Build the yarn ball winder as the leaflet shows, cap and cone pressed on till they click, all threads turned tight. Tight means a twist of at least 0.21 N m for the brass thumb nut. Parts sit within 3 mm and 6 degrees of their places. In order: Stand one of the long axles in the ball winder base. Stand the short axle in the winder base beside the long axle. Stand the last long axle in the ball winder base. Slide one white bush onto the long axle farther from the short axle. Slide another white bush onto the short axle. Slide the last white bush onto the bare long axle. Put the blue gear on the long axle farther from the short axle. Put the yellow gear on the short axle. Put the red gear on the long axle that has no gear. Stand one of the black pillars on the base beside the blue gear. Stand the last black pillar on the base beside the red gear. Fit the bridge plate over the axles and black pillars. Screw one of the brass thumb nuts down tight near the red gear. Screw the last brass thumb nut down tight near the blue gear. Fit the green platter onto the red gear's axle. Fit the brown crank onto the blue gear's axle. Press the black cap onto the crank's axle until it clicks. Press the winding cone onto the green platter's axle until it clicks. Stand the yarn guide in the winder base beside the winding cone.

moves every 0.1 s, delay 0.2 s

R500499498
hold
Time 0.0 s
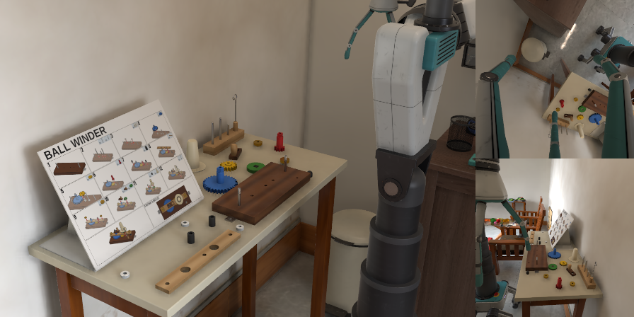C525 R606632737500600500443500418175t500404700i583548700m417548700e682568686

hold
hold
R500498499
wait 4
R499499498
R494499496t500506500i495497500m505497500
R488499495t500512500i490494500m510494500
R479499493t500511500i490494500m510494500
R474500492t500511500i491495500m509495500
R479500493t500511500i490495500m510495500
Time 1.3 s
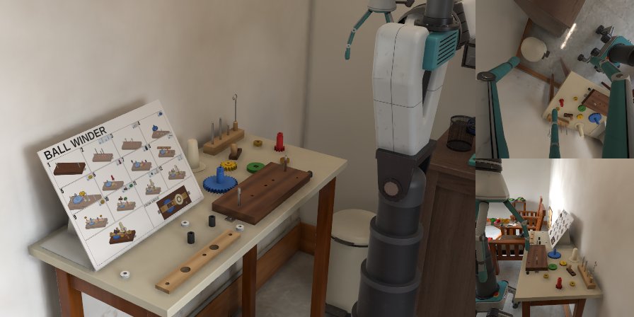C525 R603632736500600500443500418156t500415700i573542700m427542700e681569687

R488499495t500511500i491495500m509495500
Rt500511500i491495500m509495500
Rt500511500i491494500m509494500
Rt500511500i491494500m509494500
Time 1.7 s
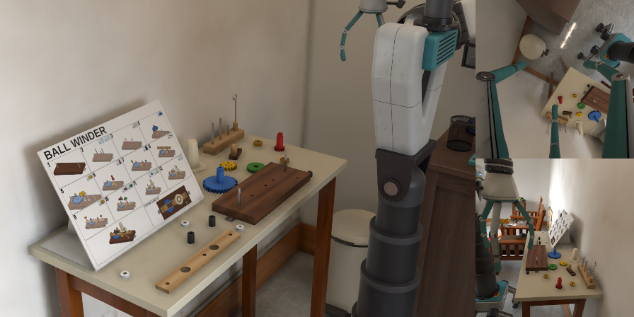C525 R598632735500600500443500418128t500430700i561536700m439536700e678570690

Rt500511500i490494500m510494500
Rt500511500i490495500m510495500
Rt500511500i490495500m510495500
R500497497t500512500i490494500m510494500
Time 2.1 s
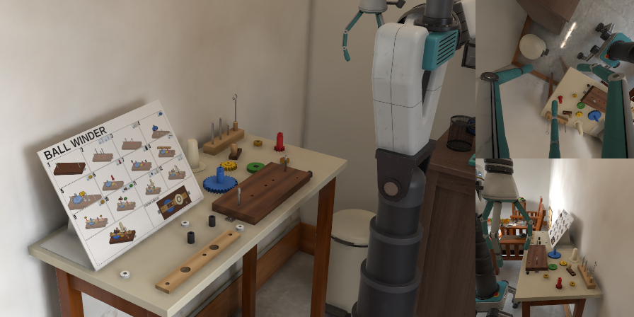C525 R598632735500600500443500418098t500446700i548528700m452528700e678570690

Rt500512500i490494500m510494500
Rt500512500i490494500m510494500
Rt500512500i489494500m511494500
Rt500513500i489494500m511494500
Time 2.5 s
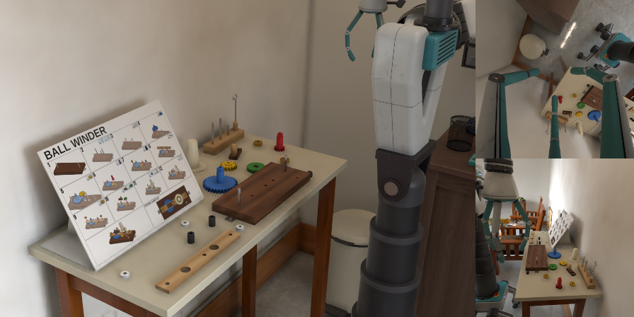C525 R598632734500600500443500418067t500462700i536521700m464521700e678570690

Rt500513500i489494500m511494500
Rt500506500i490494500m510494500
Rt500504500i495497500m505497500 B500500501
Rt500504499i497498499m503498499 B499500509
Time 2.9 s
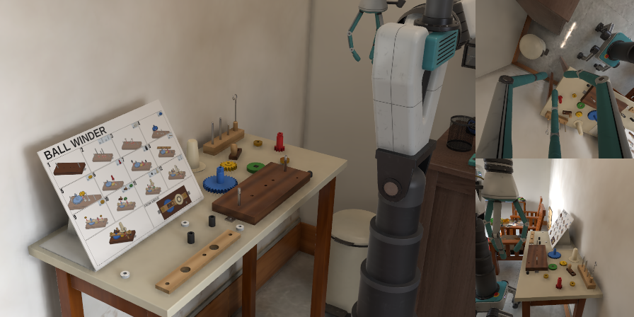C525 R598632734500600500443500418036t500477700i521513700m479513700e678570690

Rt500501500i499499500m501499500 B496501525
B493502542
B491503556
B490503565
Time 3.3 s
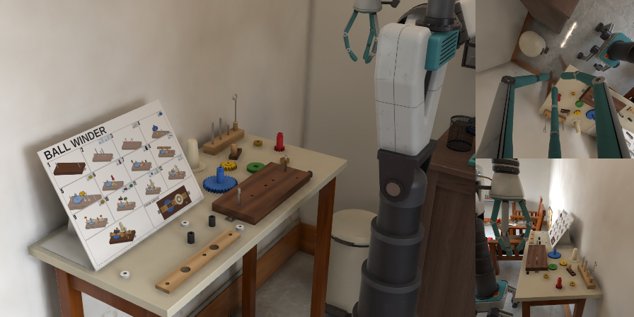C525 R589632734500600500448500414030t500479700i519511700m481511700e671570695

B490503568
B490503566
B492502559
B493502547
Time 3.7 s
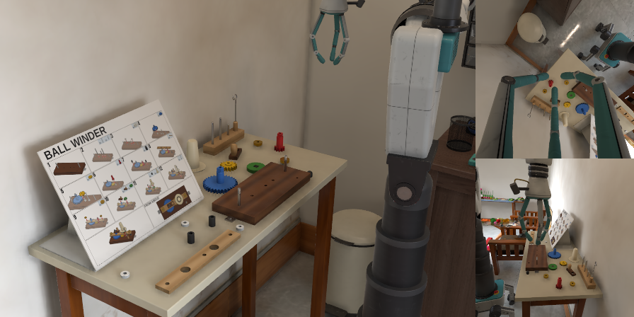C525 R561632727500600500465500406030t500479700i519511700m481511700e650570705

B496501530
hold
hold
hold
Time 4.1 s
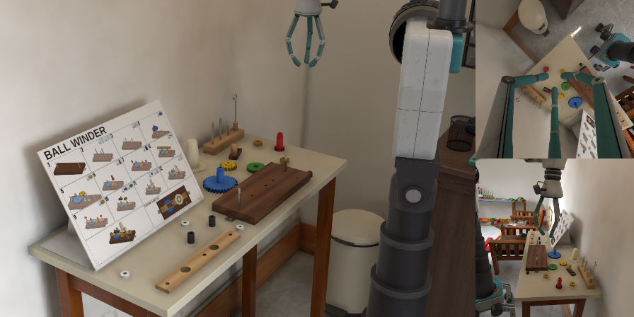C525 R548632722501600500475500403030t500479700i519511700m481511700e638570708

hold
hold
hold
R500499498
R497500498500501501500
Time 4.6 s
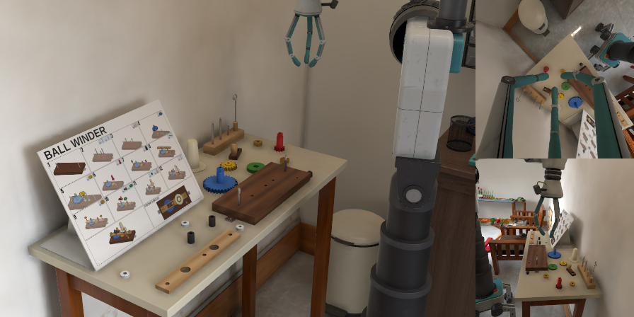C525 R548632722500600500474500403030t500479700i519511700m481511700e639570708

R492502499501502502500
R486504499501504504500
R478507498502506507500
R471509497501507509500
R464511496501509512500
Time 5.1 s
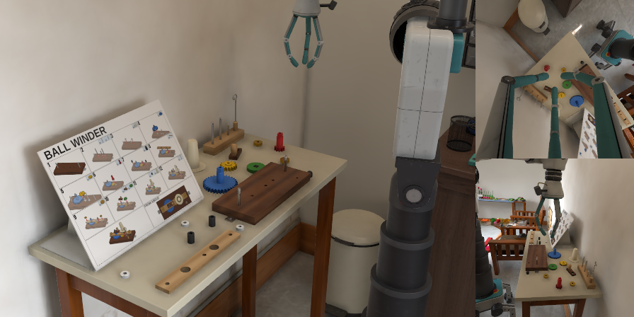C525 R545633722498600501472500404030t500479700i519511700m481511700e637571709

R457512495501510514500e491508504
R449513493501511516500e489509505
R443513490500512518500e486511506
R437512485498512520500e485510506
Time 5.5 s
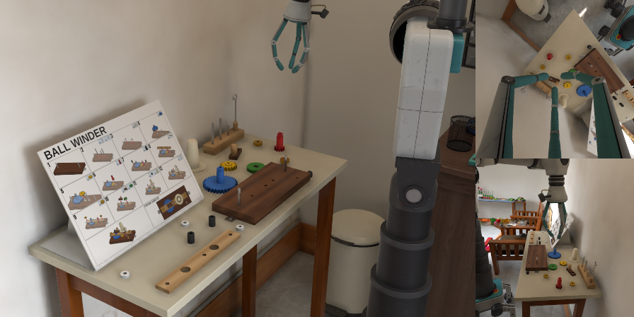C525 R532637722485599503462497408030t500479700i519511700m481511700e633573710

R432510480496512523500e483512507
R429507473493511524500
R426503466491511526500
R425499456487509527500
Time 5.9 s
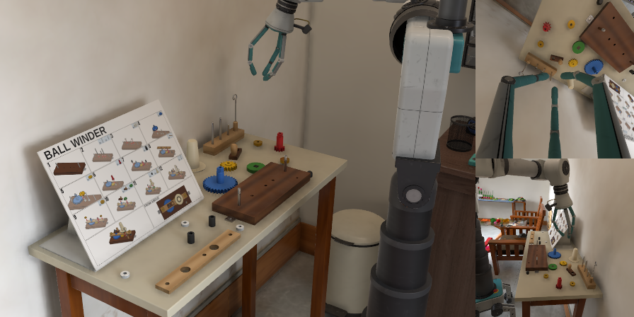C525 R509641717464593504452485414030t500479700i519511700m481511700e627577713

R426494447484507528500
R430487440481504529500
R437479440481502529500
R449470448484499530500
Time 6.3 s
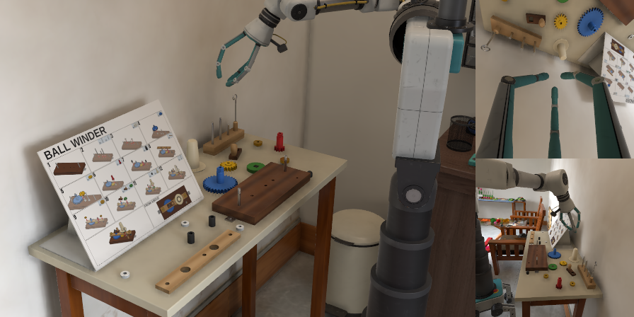C525 R483640703438578496452458423030t500479700i519511700m481511700e618581715

R465463463489496529500
R482459478496494528500
R497460485500492525500
R507465484503489522500
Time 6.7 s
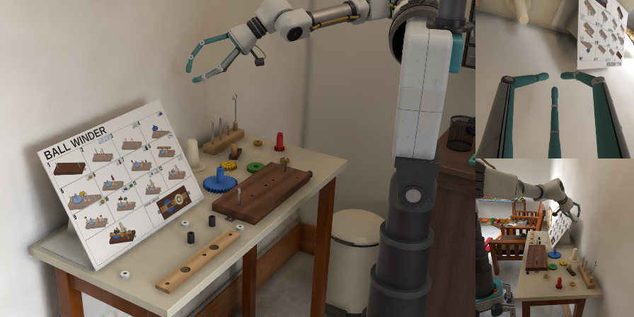C525 R464629687417553484470433432030t500479700i519511700m481511700e615584715

R513469476504485519500
R516471465505481517500
R517470454505476515500e509497498
R519472446506472513500e502500499
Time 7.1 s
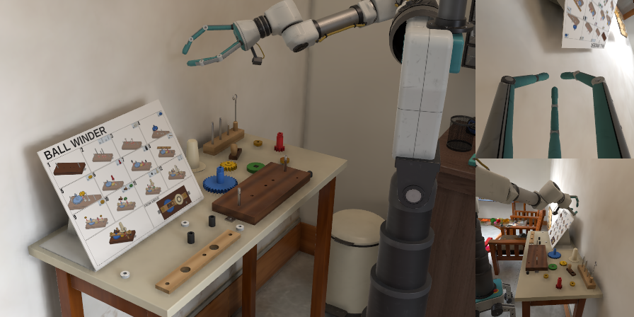C525 R465616681409532474496431428030t500479700i519511700m481511700e621582714

R522480441508469509500e496503501
R527491442510467504500e491503502
R531504446513467498500e487503502
R534517454515468492500e483504503
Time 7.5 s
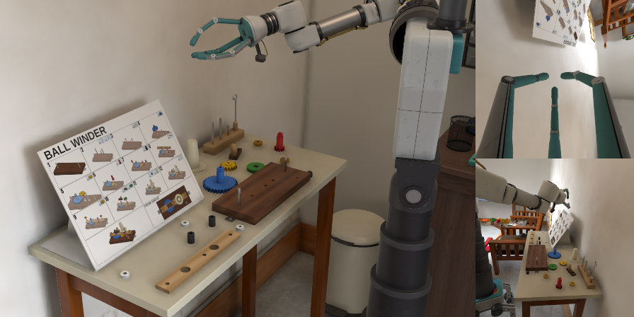C525 R472608662417522449527437427030t500479700i519511700m481511700e621582714

R535528463518470487500e477505504
R533534476520473482500
R529538489523477478500
R525538504526483475500e463498504
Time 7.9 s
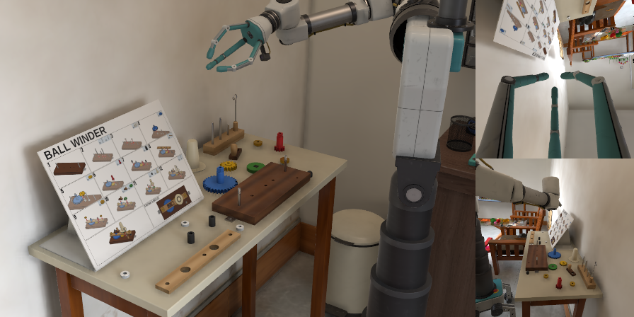C525 R485615646441539429548446431030t500479700i519511700m481511700e614583715

R521536519528489474500
R517531532530495474500
R514525542531500475500
R511518547530505478500
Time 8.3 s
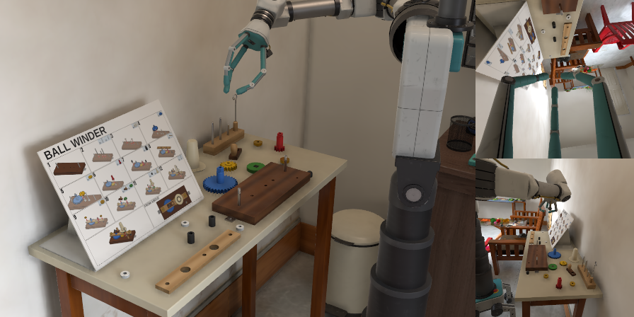C525 R495629648469570436548453426030t500479700i519511700m481511700e602583716

R508510550529508481500
R506504550527510484500
R505498547525511486500
R504494543522511488500
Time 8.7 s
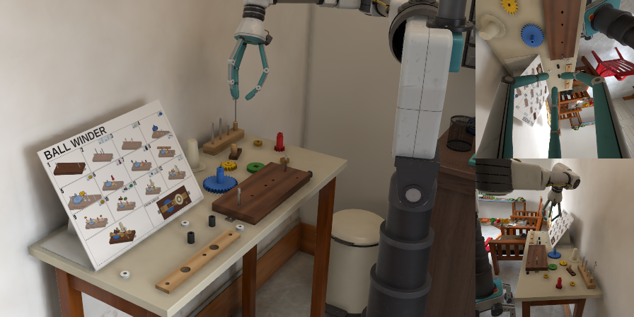C525 R499637666487592464534470411030t500479700i519511700m481511700e593580715

R503491538520511491500
R502491531517510493500
R502491524513508495500
R502492517509506496500
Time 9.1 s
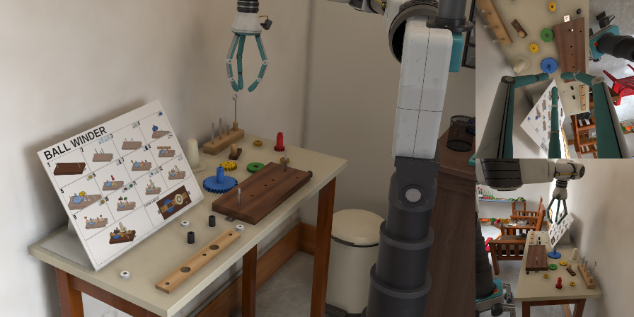C525 R501636682496599489519490402030t500479700i519511700m481511700e588577715

R502495510506503498500
Re503479498
R501498500e504470498
hold
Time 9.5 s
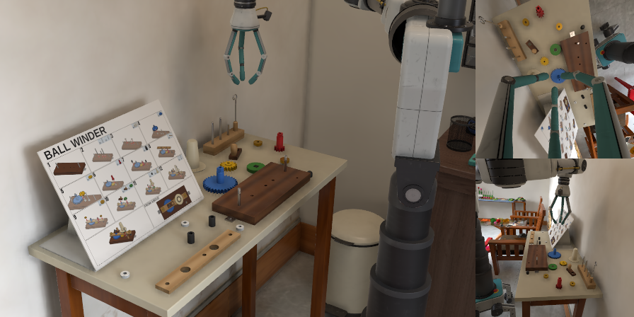C525 R501635689500600499512499401030t500479700i519511700m481511700e586575714

R501498498500501500500
R501499499
hold
hold
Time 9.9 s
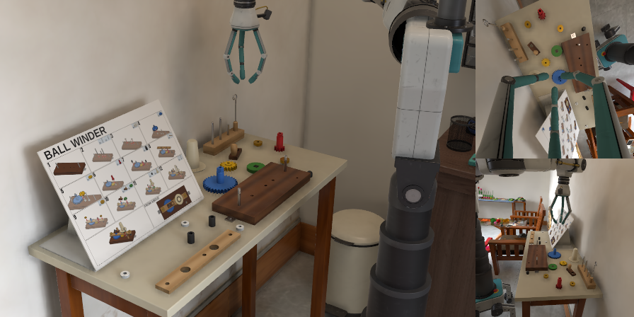C525 R501634689500600500512500401030t500479700i519511700m481511700e587568714

hold
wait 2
R501501498e501508501
R501507498e500520501
R501516498e499533502
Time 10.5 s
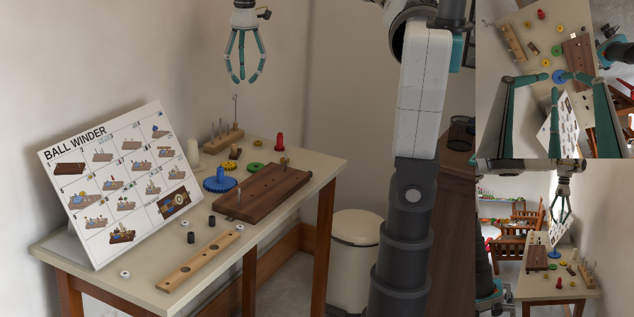C525 R501635689500600500512500401030t500479700i519511700m481511700e587568714

R501525499e499543502
R501531499e499548502
R500534499e499548502
R501533499e498546502
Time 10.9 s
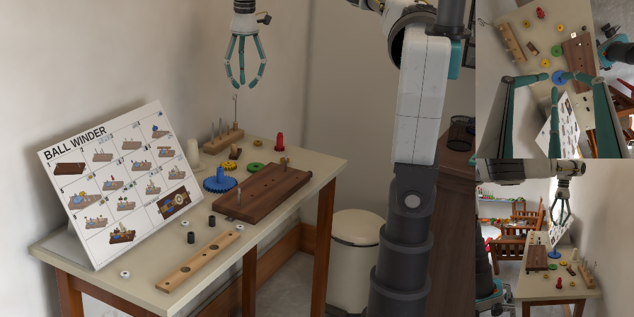C525 R501641689500600500512500401030t500479700i519511700m481511700e586580714

R500531499e498544502
R501529498e498542502
R501528498e498541502
R501529498e498542502
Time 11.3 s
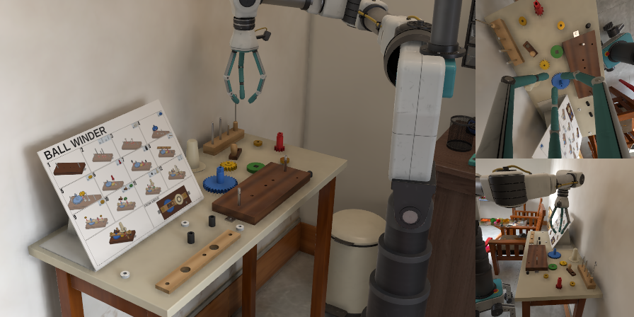C525 R501652689500600500512500401030t500479700i519511700m481511700e585595715

R501528499e498543502
R501525499e497542502
R501519499e497539502
Re497529501
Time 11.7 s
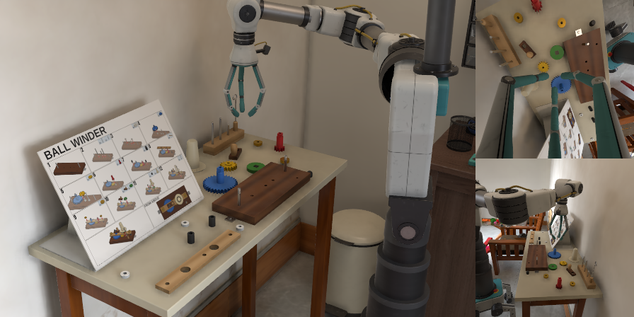C525 R501662689500600500512500401030t500479700i519511700m481511700e584609716

hold
R501499498
hold
hold
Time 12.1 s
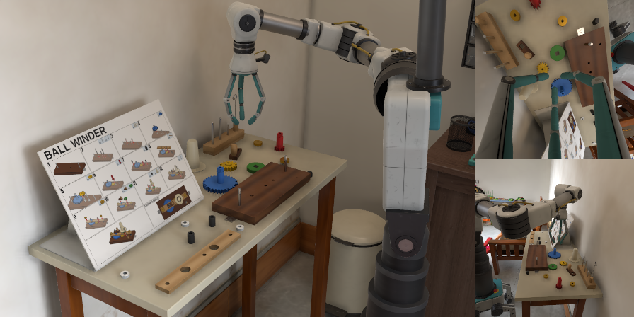C525 R501666689500600500512500401030t500479700i519511700m481511700e583616716

hold
hold
hold
hold
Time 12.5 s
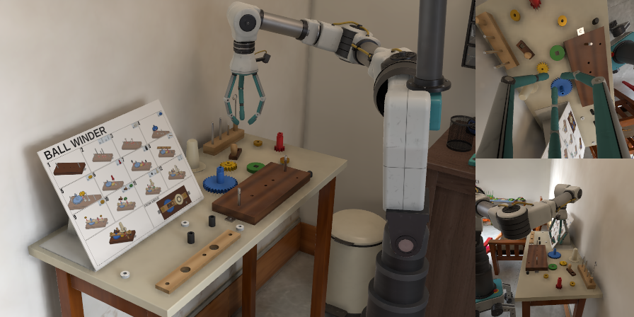C525 R501666689500600500512500401030t500479700i519511700m481511700e583616716

R498497507t500502499i498499499m502499499
R494495516t500511496i486492495m514492495
R489498529501502500500t500502500i498499500m502499500
R486502538501504500500t500507498i491495497m509495497
R482508549501506500500t500518494i479488491m521488491
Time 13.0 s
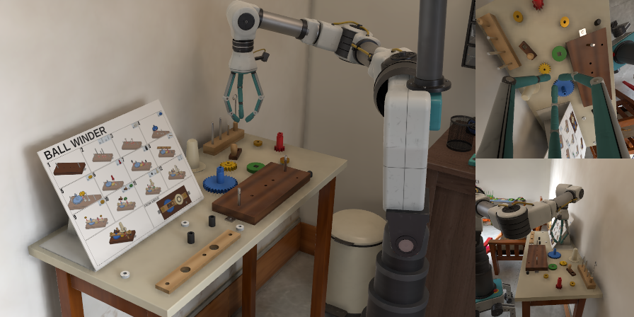C525 R500665694500600500511500401013t500486698i510506697m490506697e582616716

R480512557500507500500t500498502i504502502m496502502
R478515562500508500500t500490504
R478517563501508500500
R479516557501507500500
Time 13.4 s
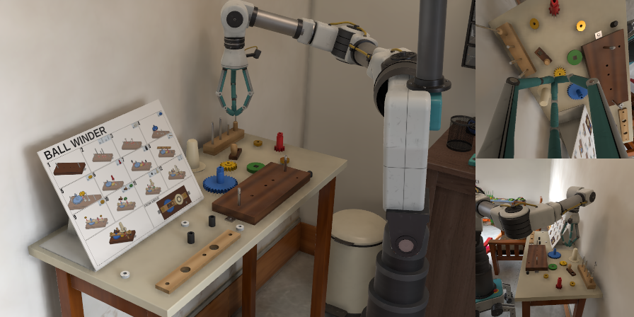C525 R493669711501600499504499400015t500485699i512506699m488506699e579617715

R482515550501506501500
R485514540501505501500
R489513532
R492511521
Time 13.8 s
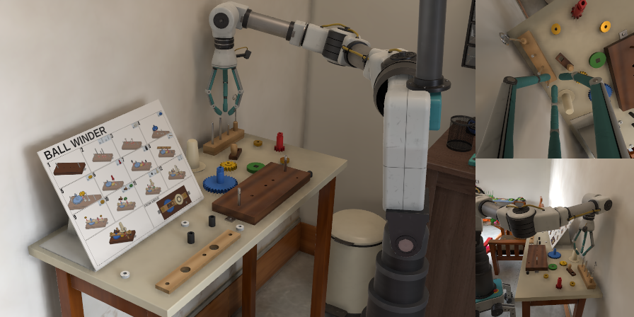C525 R486674729501600499496499400021t500483699i515508700m485508700e573618714

R496508513
R498505505
hold
hold
